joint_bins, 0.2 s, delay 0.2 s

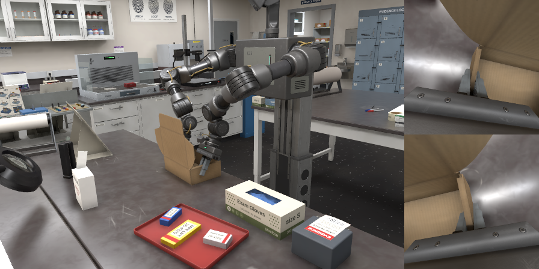R joints 75 22 -116 99 -52 -42 -21, 523 -155 21, 42 2 -91, 4 -100 0, 9. L joints 82 4 -124 98 -60 -40 7, 516 75 46, 47 2 -88, 5 -100 0, 8. Torso joints 939. Base. Camera 1174 1160 582, -50 -82 -28, -84 53 -4

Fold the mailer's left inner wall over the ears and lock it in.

128 128 128 128 129 128 128 15 126 126 123 124 134 128 125 15 128 128 128 128
